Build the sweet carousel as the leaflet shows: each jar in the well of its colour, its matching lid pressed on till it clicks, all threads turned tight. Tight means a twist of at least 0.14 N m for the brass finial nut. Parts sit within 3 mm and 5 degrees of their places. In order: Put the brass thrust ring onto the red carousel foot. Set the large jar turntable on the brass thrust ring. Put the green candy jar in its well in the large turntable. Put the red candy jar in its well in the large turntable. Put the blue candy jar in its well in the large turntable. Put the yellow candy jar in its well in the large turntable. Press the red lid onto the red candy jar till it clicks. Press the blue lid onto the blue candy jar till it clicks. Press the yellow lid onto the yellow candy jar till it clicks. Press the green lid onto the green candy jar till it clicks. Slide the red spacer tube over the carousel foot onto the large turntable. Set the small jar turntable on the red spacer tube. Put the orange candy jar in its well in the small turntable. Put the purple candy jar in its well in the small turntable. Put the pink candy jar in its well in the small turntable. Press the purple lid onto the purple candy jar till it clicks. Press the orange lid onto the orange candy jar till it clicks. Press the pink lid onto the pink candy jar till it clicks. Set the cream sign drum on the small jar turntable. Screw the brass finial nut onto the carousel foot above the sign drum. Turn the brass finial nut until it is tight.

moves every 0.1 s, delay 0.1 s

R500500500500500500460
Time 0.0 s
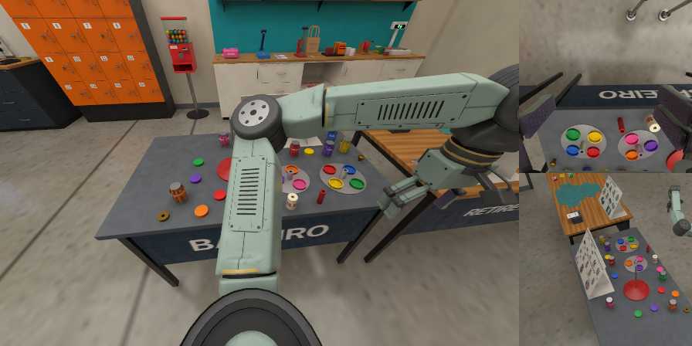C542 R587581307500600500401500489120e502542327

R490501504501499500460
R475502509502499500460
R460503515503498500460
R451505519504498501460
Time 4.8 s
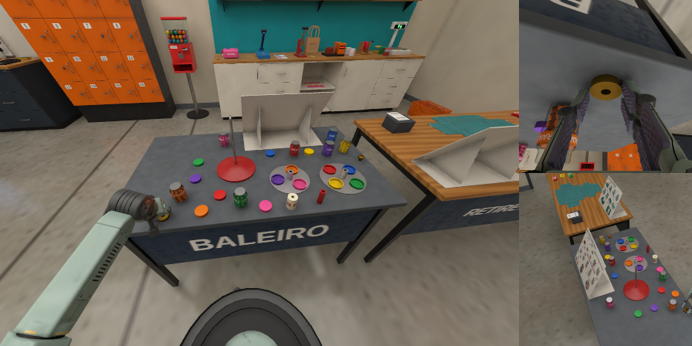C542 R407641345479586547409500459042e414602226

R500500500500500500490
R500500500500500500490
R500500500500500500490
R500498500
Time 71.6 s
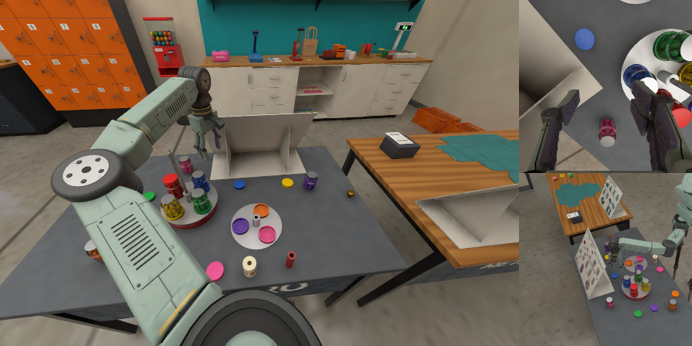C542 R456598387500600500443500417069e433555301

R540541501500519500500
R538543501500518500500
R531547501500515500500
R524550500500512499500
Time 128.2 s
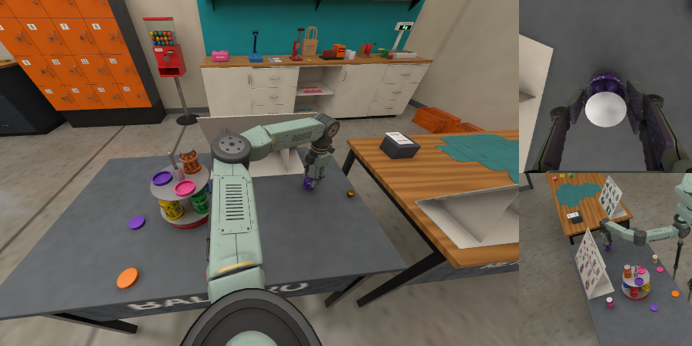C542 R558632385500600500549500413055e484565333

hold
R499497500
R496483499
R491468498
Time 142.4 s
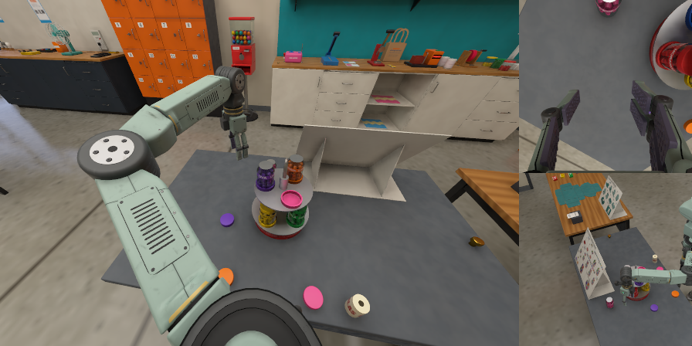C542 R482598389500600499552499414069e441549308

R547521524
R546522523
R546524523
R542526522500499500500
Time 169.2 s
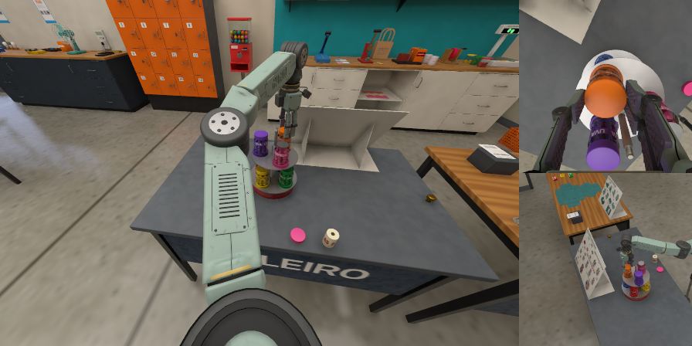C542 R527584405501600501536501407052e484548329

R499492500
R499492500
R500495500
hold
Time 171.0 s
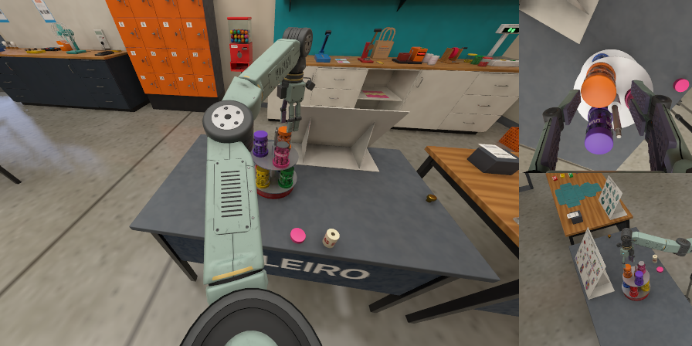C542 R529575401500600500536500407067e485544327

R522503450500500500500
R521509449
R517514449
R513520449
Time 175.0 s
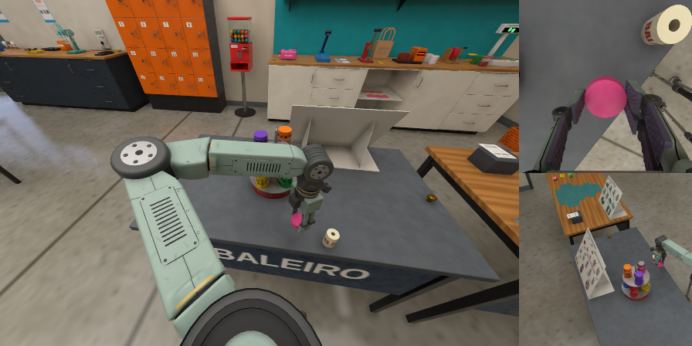C542 R534624331500600500541500409052e446557314

R494447524499492500500e502481494
R494448524500492501500e505480495
R494448526500491501500
R494450527500491500500
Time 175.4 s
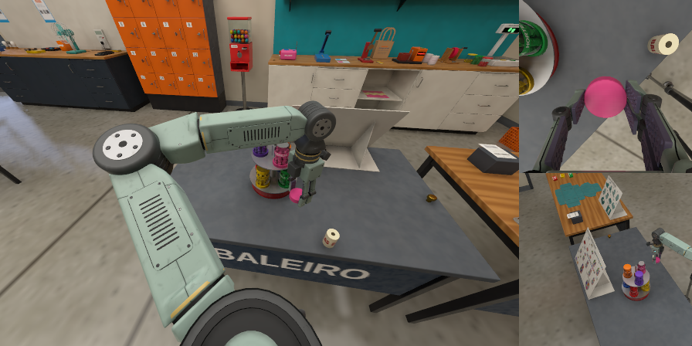C542 R532602340500600500551500414052e446548311

R493450531500490500500
R492453533501489500500
R490459538501487501500
R489465544500485501500
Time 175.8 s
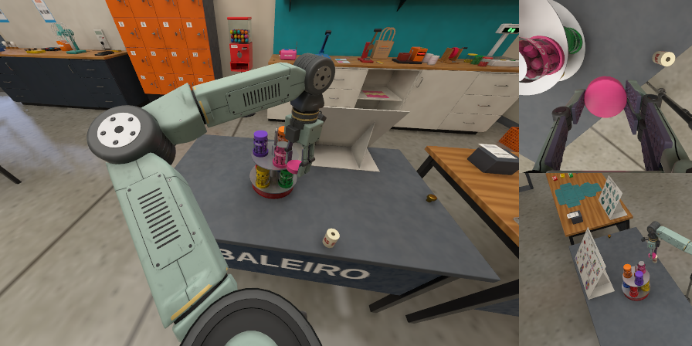C542 R529582353501600500563499423052e450540310

R488478550500483500500
R487491552501483500500
R488504544501486501500
R491512533501489501500
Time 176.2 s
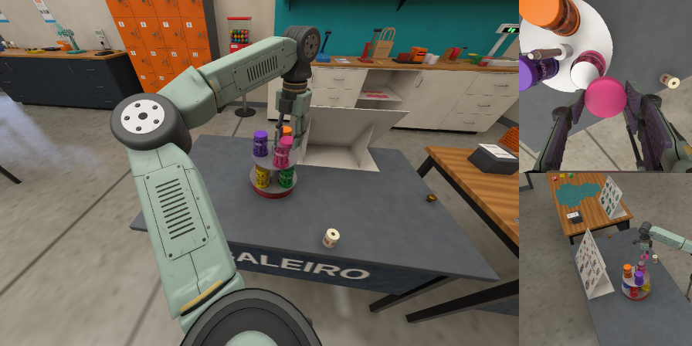C542 R524574373501600499579499439052e458537313

R495512518
R498507507501497500500
hold
hold
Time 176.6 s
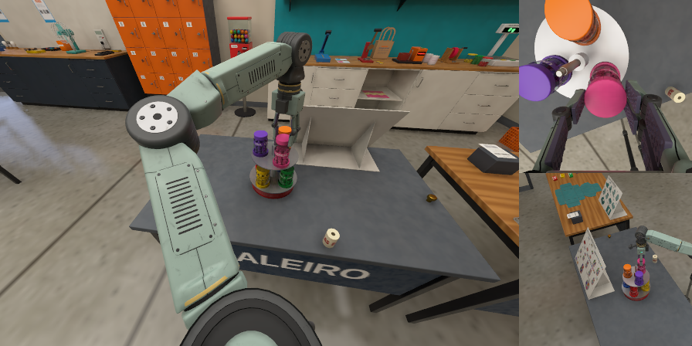C542 R522577379500600500584500445052e461538316

R500506500
R500512500
R499514500
R499513500
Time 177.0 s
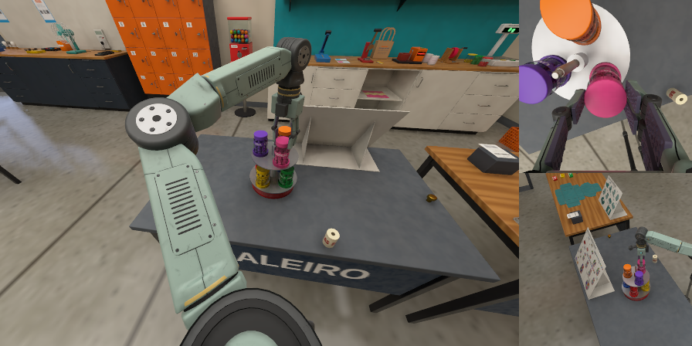C542 R522581379500600500584500446052e460539316

R500512500
R501512500
R500513501
R500516501
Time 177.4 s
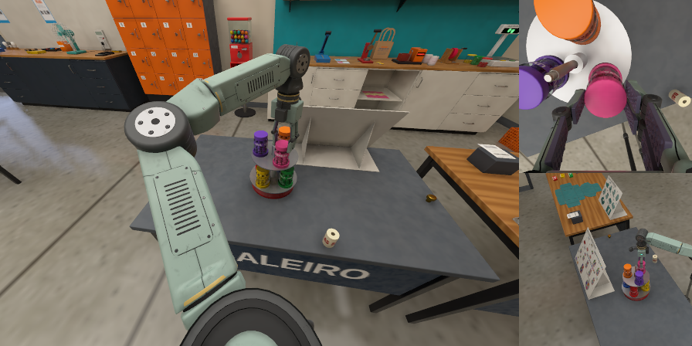C542 R522584379500600501584500446052e459541317

R500516502
R500516502
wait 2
R499509502
R499503502
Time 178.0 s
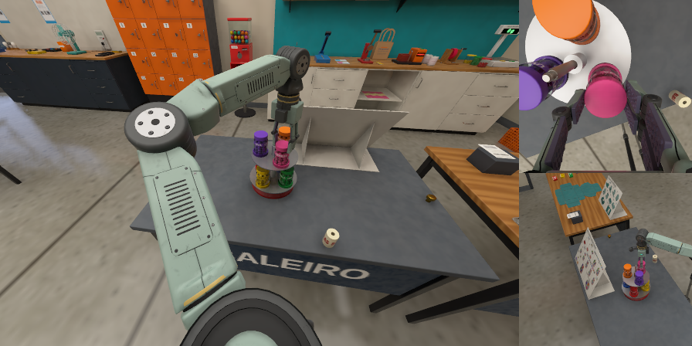C542 R522584379500600501584500446052e459541317

R500497502
R500493501
R500493500
hold
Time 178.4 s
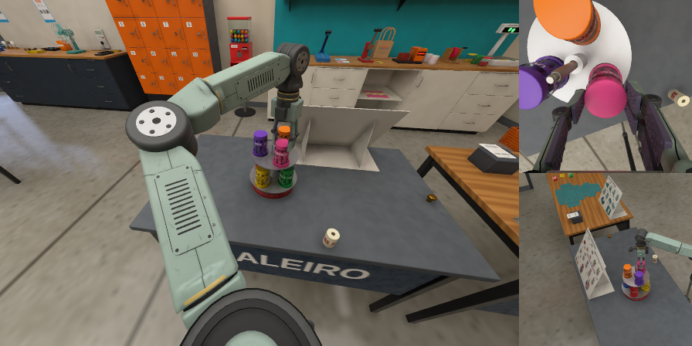C543 R522582379500600500584499446052e460540316

hold
hold
R500502500
R500505500500501500514
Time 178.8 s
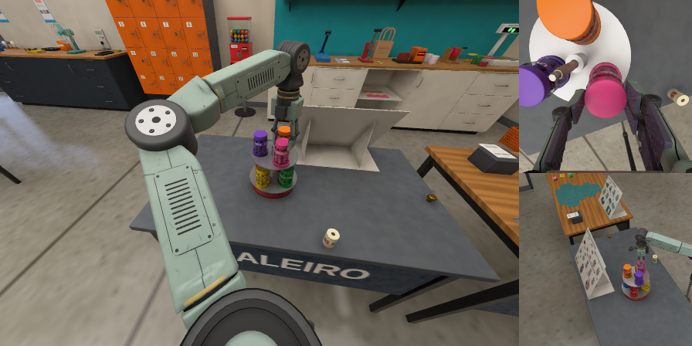C542 R522582379500600500584500446052e460540316

hold
R500502500500500500500
hold
hold
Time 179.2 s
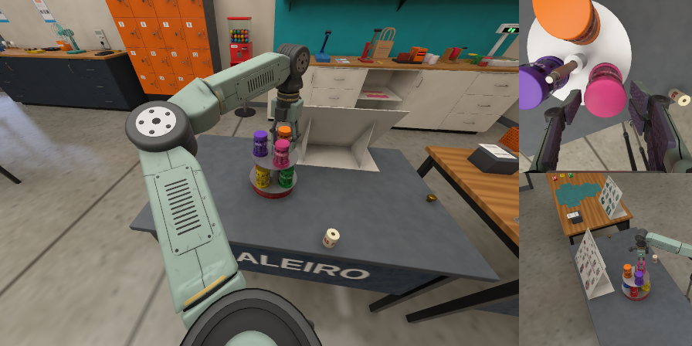C542 R522583379500600500584500445066e459541316

hold
R500497500500500500488
R502485497
R507473491
R517473475500499500500
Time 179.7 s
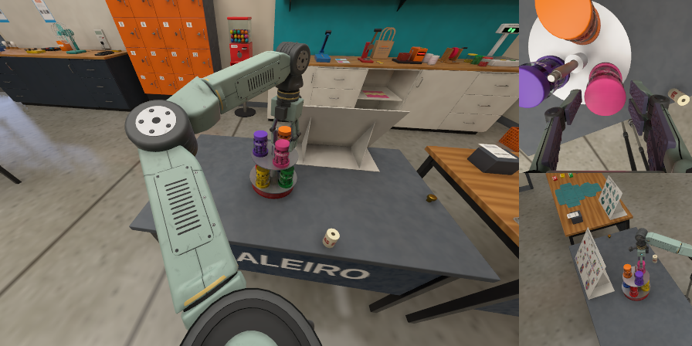C542 R522581379500600500584500445060e460540316

R526485461500498500500e499493496
R530501454500497500500e496504501
R531513454e496506502
R530523456499498500500e498504501
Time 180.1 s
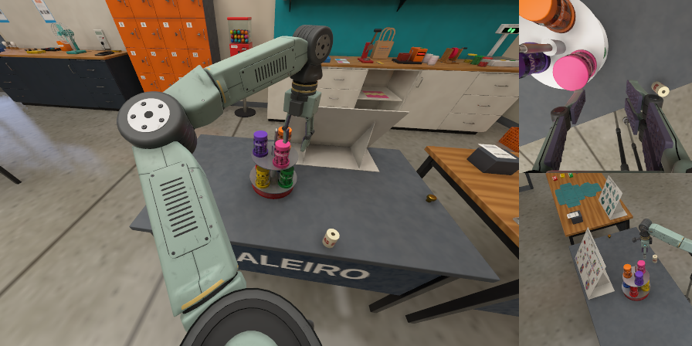C542 R531574365500600500585500447054e460537315

R529527457499498500500e501511507
R528531457499497500500e503519512
R527532460e505517512
R527535460499498499500e508511510
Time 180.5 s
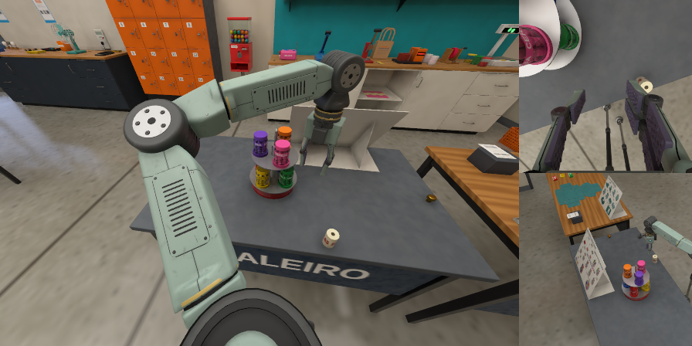C542 R543585347500600500587501450054e460541317

R526535462500498499500e511507509
R525539463500498500500e514517514
R524541465499498500500e517527519
R521545469e517526517
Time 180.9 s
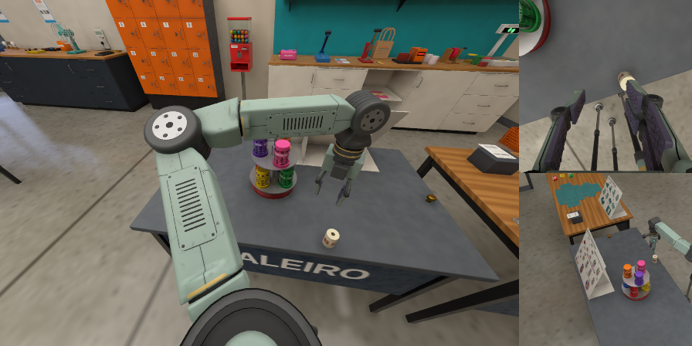C542 R554599332500600501588501452054e465546322

R518546474500499499500e516519513
R512543482
R506536490
R502522496
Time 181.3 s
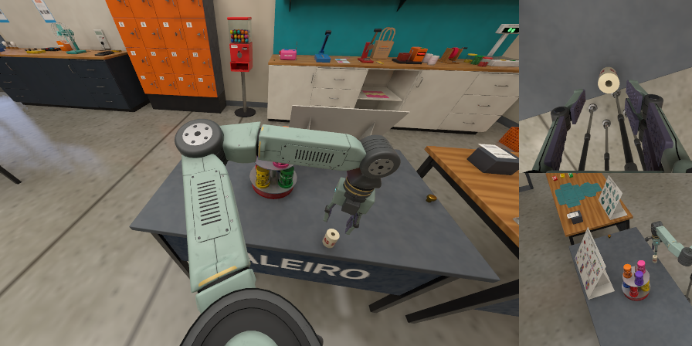C542 R562618321500600501589501454054e472554327

R500507499
hold
hold
R500500501
hold
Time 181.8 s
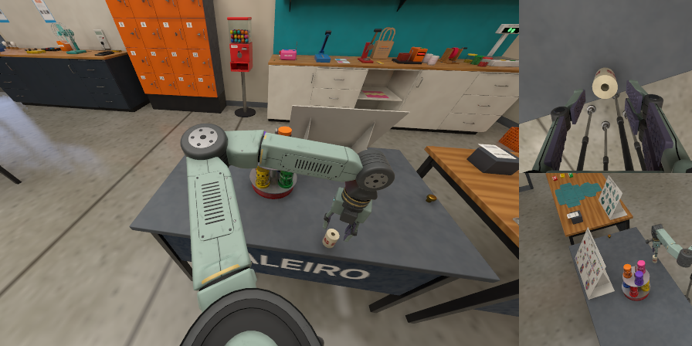C542 R562624320500600500589500454054e472557328

hold
R500500501
hold
hold
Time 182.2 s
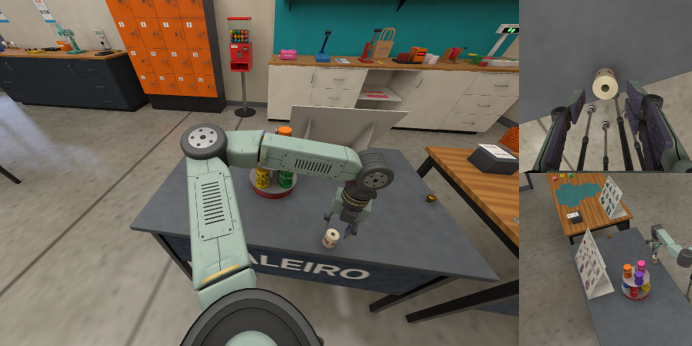C542 R562624320500600500589500454054e472557328

hold
R500511500
R500521500499499500500
R500524500
R500518500500500500460
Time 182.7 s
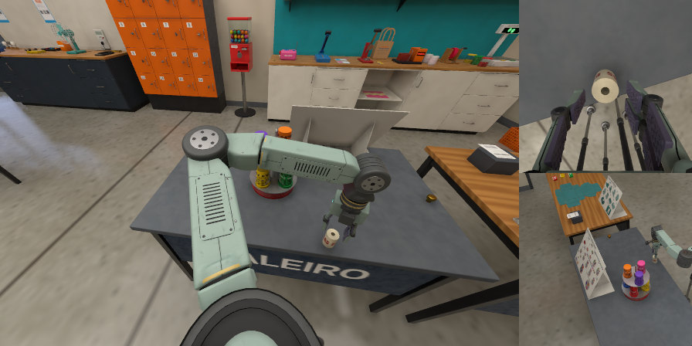C542 R562628320500600500589500454054e472559329

R500511500500500500460
R500504500500500500460
R500501500500500500460
R500500500501500500461
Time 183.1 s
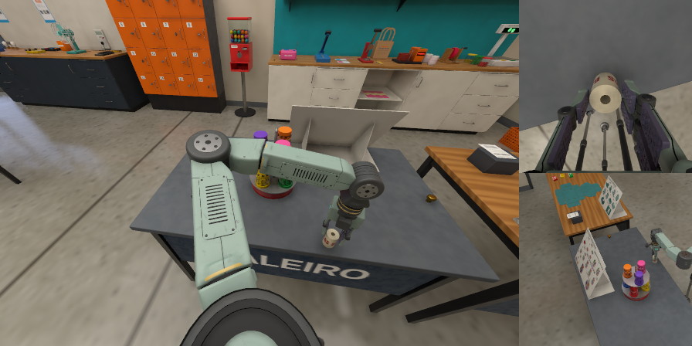C542 R562633320500600499589500455039e473561330

hold
R500500500500500500500
hold
R500498500
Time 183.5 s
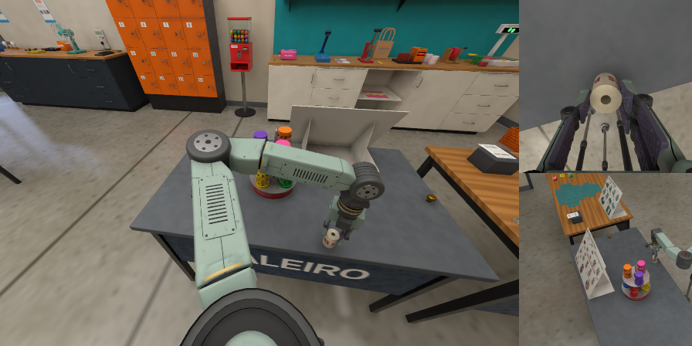C542 R562633320500600500589500455038e473561330

R500483501
R499466502
R496452506
R493447512
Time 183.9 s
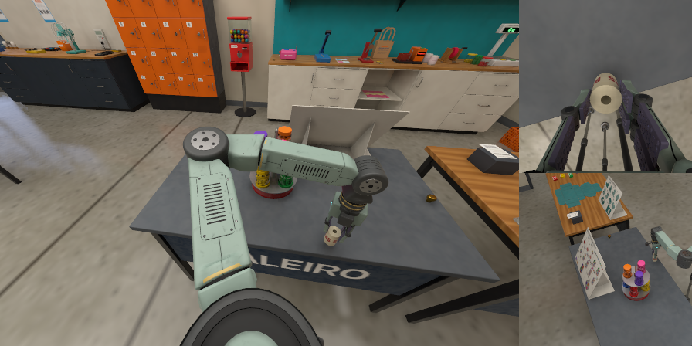C542 R562626320500600500589500455037e472558328

R490446518500499500500e489482490
R486449523
R483453528500499501500
R480455533500498501500
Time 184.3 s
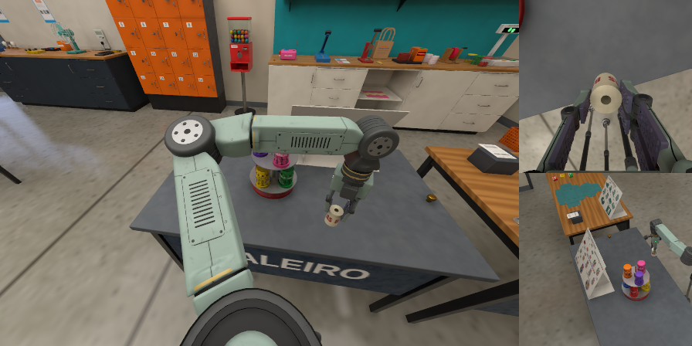C542 R558605327501600500589499455037e467550324

R478458536
R477461538500498500500
R476462539
R476465539500499501500
